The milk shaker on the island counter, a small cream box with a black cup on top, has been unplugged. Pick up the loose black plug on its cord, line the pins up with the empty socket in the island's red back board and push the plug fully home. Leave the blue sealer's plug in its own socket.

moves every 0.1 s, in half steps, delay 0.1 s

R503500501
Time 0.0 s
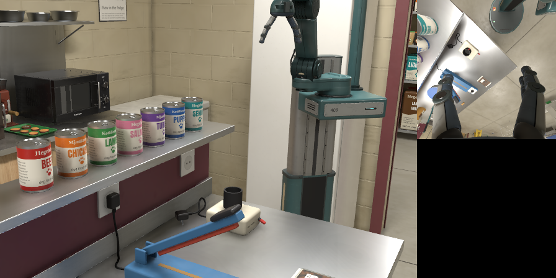C516 R558526639500600500597500524106t500437622i510562623m490562623e584499681

R503502501
R503510501e500512500
R503520501e499524498
R503532501e499536498
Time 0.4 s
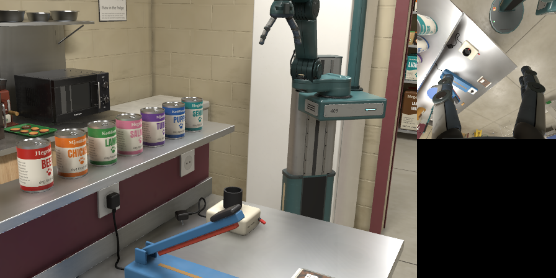C516 R558529639500600500597500524106t500437622i510562623m490562623e584502681

R503542501e501540502
R503550501e503540505
R503550501e504540507
R503544501e502540503
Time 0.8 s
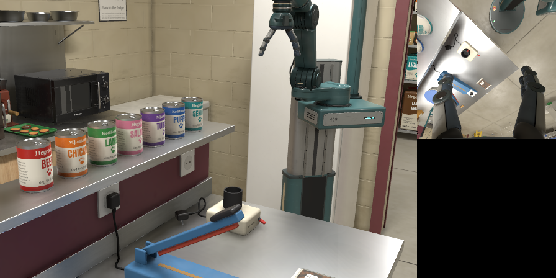C516 R558539639500600500597500524106t500437622i510562623m490562623e584510682

R503540501e501540502
R503536501e500540500
R503538501e500540500
R503540501e500540500
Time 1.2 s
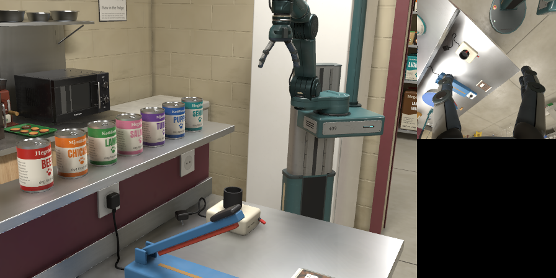C516 R558548639500600500597500524106t500437622i510562623m490562623e584519682

R503538501e500540500
R503536501e499540498
R503538501e500540500
R503540501e500540500
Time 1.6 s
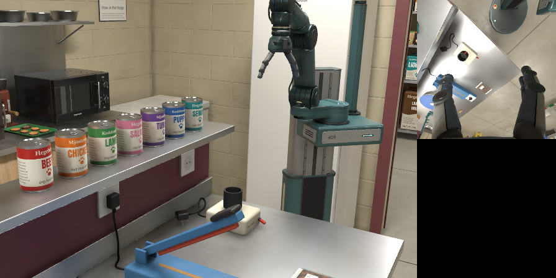C516 R558557639500600500597500524106t500437622i510562623m490562623e584528682

R503540501e500540500
R503538501e500540500
R503536501e499540498
R503540501e500540500
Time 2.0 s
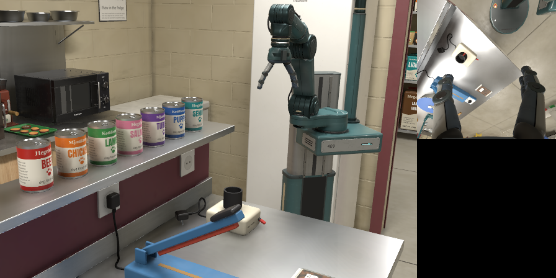C516 R558565639500600500597500524106t500437622i510562623m490562623e584537682

R503540501e500540500
R503538501e500540500
R503534501e498540497
R503528501e496542493
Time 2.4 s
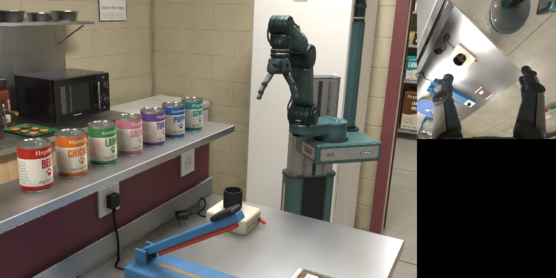C516 R558574640500600500597500524106t500437622i510562623m490562623e584546682

R503518501e498530492
hold
hold
hold
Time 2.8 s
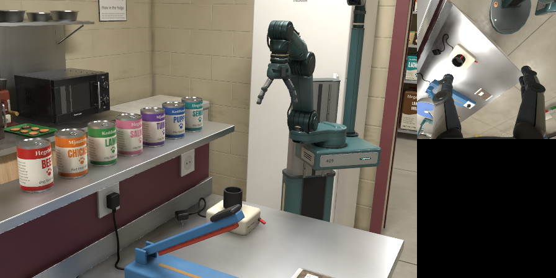C516 R558576639500600500597500524106t500437622i510562623m490562623e584549681

hold
R502502499t500501500i500499500m500499500
R494510497499506503500t500509500i500491500m500491500
R483520491498512505500t500512500i500488500m500488500
R469536481497520506500t500511500i500489500m500489500
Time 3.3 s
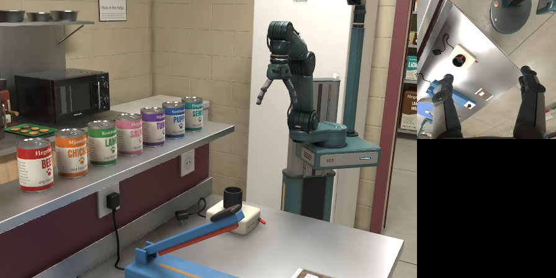C516 R557578639499600500598501521102t500441623i510557624m490557624e584549681

R454554471494530510500t500509499i500490499m500490499
R438570463493538513500t500507499i500490499m500490499
R431580458491544517500t500506500i500489500m500489500
R426584454489546518500t500506500i500488500m500488500
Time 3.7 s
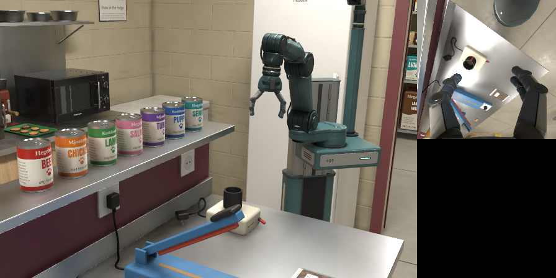C516 R545590632491600497600509497077t500453622i510544623m490544623e581551678

R426584454486546517500t500507500i500495500m500495500
R427584456485546515500t500507500i500495500m500495500
R427586459484546516500t500508500i500497500m500497500
R424586462481546515500i500491499m500491499
